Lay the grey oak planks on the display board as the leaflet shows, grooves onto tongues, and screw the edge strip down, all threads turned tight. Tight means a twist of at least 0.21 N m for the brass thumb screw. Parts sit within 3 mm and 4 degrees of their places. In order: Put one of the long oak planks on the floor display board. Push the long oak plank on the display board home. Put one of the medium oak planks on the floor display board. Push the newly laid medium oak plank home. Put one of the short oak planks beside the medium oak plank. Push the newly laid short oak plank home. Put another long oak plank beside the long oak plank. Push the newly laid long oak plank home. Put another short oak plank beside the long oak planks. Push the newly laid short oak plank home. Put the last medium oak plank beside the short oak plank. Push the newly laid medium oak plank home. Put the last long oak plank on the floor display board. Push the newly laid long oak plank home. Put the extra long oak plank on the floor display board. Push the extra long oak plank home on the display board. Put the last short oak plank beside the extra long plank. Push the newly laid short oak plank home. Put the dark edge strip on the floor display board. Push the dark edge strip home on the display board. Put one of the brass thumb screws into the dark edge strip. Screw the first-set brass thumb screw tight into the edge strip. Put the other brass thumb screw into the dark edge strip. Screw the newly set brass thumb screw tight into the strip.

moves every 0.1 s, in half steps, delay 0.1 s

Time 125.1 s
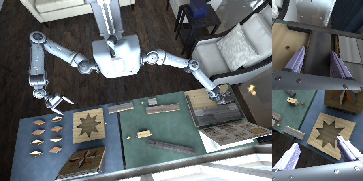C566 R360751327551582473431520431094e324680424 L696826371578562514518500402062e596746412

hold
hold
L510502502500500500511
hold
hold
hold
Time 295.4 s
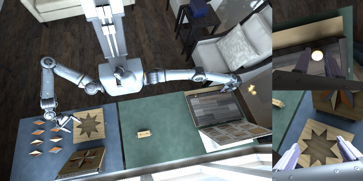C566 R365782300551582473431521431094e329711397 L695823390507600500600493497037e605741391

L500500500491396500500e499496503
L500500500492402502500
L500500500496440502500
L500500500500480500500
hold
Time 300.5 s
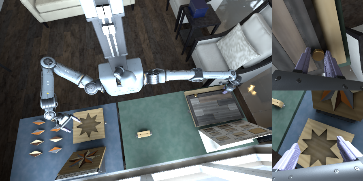C566 R365782300551582473431521431094e329711397 L695823390507600500535498594037e605751395

L501500502497454499500
L500500500495414498500
L499500498493398499500
L500498500491394500500
L501498502492394502500
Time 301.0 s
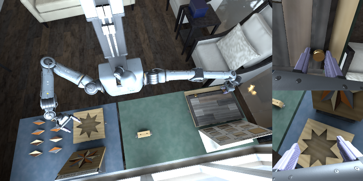C566 R365782300551582473431521431094e329711397 L695823390507600500471502596037e605746393

L501500502494394501500
L499500498494394501500
L499500498493396499500
L500502500493396499500
L500500500493394499500
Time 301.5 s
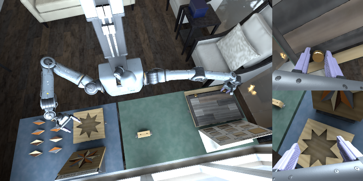C566 R365782300551582473431521431094e329711397 L695823390507600500403507525037e605741392

L500498500494396501500
L500498500494396501500
L500500500493394499500
L500500500493396499500e500500500
L500502500494396501500e499500503
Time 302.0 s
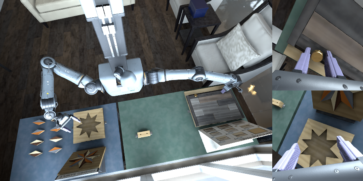C566 R365782300551582473431521431094e329711397 L695823390507600500429505430037e605741391

L500500500494396501500
L498500501491388500500
L499500498491392500500
L500500500494394501500e500502500
L501500502494394501500
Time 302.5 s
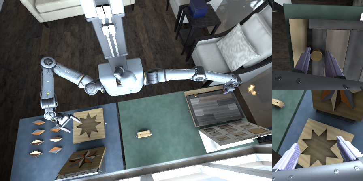C566 R365782300551582473431521431094e329711397 L695823390507600500522498402037e605741391

L500500500493390499500
L499500498493394499500e502502499
L499500498492394502500e499500503
L501500502492394502500
L499500503492388502500
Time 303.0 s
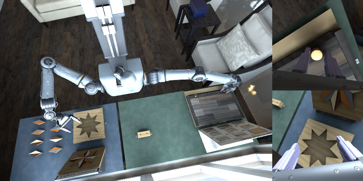C566 R365782300551582473431521431094e329712397 L695823390507600500594494466037e605742391

L499500498493392499500e501494502
L499500498493396499500
L500500500494402501500
L499500503496440502500e500504500
L499500503498480501500
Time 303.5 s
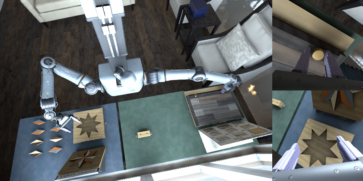C566 R365782300551582473431521431094e329711397 L695823390507600500581494559037e605742391

hold
L501500497500500500463
L501500497
hold
hold
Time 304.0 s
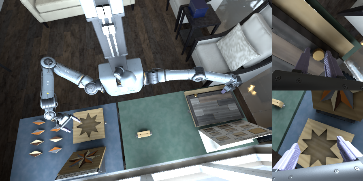C566 R365782300551582473431521431094e329711397 L695823390507600500578495562033e605742391

hold
hold
L498500501500508500500
L498500501503546501500
L498500501506586499500
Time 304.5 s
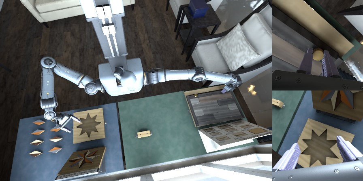C566 R365782300551582473431521431094e329711397 L695823390507600500583494556026e605742391

L500500500508602498500
L501500502508604498500
L501500502508606498500
L503500501508606498500
L503500501508604498500
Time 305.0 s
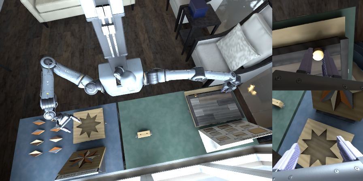C566 R365782300551582473431521431094e329711397 L695823390506600499592494462026e605744393

L504500500508604498500e502532510
L504500500508606498500
L506500499508606498500e500508500
L508498498508606498500e499494494
L508498498507606497500e501498497
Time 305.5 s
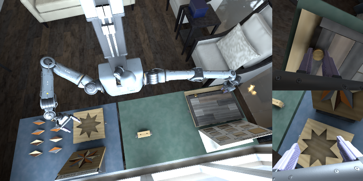C566 R365782300551582474431521431094e329711397 L694823391506600500516499401026e605748394

L507498497507606497500e501500497
L509498496507606497500e501502497
L508498494507606497500e502498495
L507498492507606497500e499494494
L506498493507606497500e500496496
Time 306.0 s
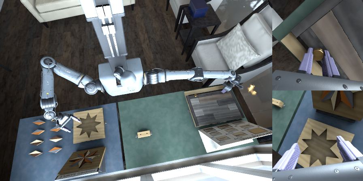C566 R365782300551582474431521431094e329711397 L694823391506600500424504435026e605748394

L505498491505606497500e500504500
L505498491506606499500e497504499
L503498492506606499500e501500497
L502500490506606499500e500496496
L502500490506606499500e501500497
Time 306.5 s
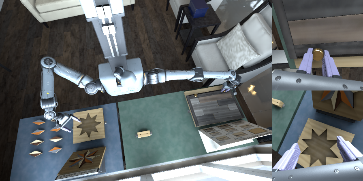C566 R365782300551582473431521431094e329711397 L695823392507600501405506530026e605748394

L500500491504606500500e500500500
L498500492505606502500e499496498
L498500492507606501500e499500498
L497500493507606501500e498504501
L497498495507606501500e498514505
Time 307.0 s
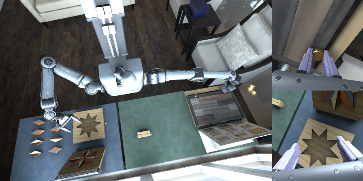C566 R365782300551582473431521431094e329711397 L696823391508600500476502597026e605749395

L497500495509598500500
L497500495507560501500
L498500496503522501500
hold
hold
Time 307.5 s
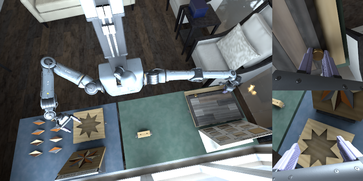C566 R365782300551582473431521431094e329711397 L695823391507600500533498594026e605751395

L496500497500498500511
hold
hold
hold
L500500500500492500500
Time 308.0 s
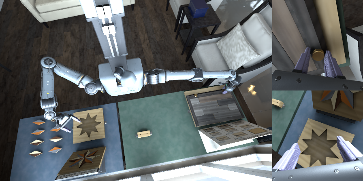C566 R365782300551582473431521431094e329711397 L695823390507600500533498594037e605751395

L502500499498454501500
L502500499494414501500
L500500500493398499500
L500500500493396499500
L500498500491396500500
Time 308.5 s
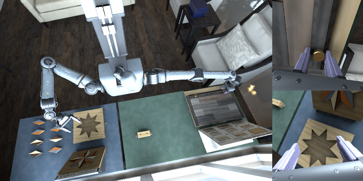C566 R365782300551582473431521431094e329711397 L695823390507600500469502595037e605747393

L500500500492394502500
L500500500494394501500
L500500500494396501500
L500500500493396499500
L500500500493396499500
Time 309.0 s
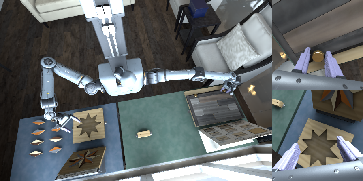C566 R365782300551582473431521431094e329711397 L695823390507600500403507523037e605742392

L502498499494396501500
L500500500494396501500
L500500500493396499500
L500500500493396499500e499498498
L500500500494396501500e498496501
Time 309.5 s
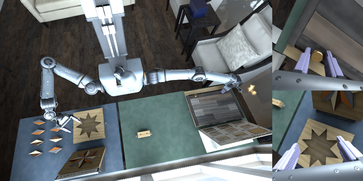C566 R365782300551582473431521431094e329711397 L695823390507600500430505429037e605741391

L500500500494396501500
L498500501494392501500
L500500500491394500500
L500500500493394499500e501498502
L500500500494394501500
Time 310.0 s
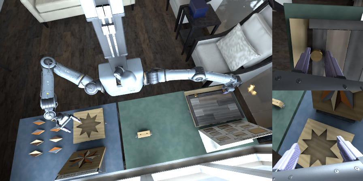C566 R365782300551582473431521431094e329711397 L695823390507600499523498403037e605741391

L500500500494396501500e500500500
L500500500493396499500
L500500500493394499500e500498500
L500500500491394500500
L500500500492396502500e499502503
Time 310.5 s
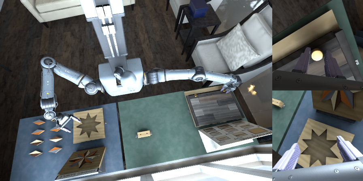C566 R365782300551582473431521431094e329711397 L695823390507600500595493469037e605742391

L500500500492394502500
L498500501494388501500
L499500498493400499500e500496500
L500500500496440500500
hold
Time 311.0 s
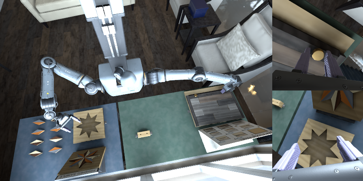C566 R365782299551582473431521431094e329712397 L695823390507600500580494559037e605742391

hold
L500500500500500500463
hold
hold
hold
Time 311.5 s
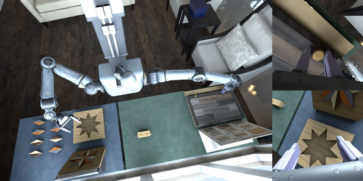C566 R365782300551582473431521431094e329712397 L695823391507600500578494562027e605742391

hold
hold
L499500498500508500500
L499500498504546500500
L500500500506586499500
L500500500506602499500
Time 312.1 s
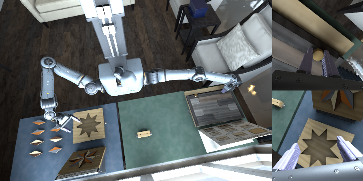C566 R365782300551582473431521431094e329712397 L695823390507600500591494541026e605741392

L500500500508604498500
L502500499508604498500e504518503
L502500499508604498500
L503500501508604498500
L504500500508604498500
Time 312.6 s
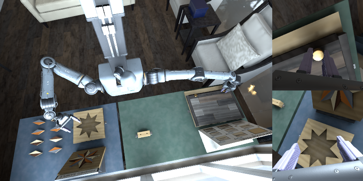C566 R365782300551582473431521431094e329711397 L695823390507600500583494444026e605745393

L504500500508606498500
L506500499508606498500e499512503
L505498497508604498500e503500496
L507498497508604498500e500498496
L507498497508604498500e502498495
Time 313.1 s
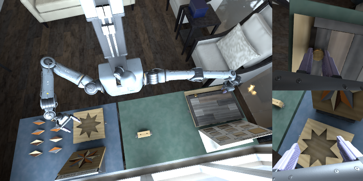C566 R365782300551582473431521431094e329711397 L694824391506600500496500400026e605748394

L506498495507604497500e501500497
L506498495505604497500e501496497
L506498495506606499500e500494496
L506498493508606498500e500500496
L506500493505604497500e501500497
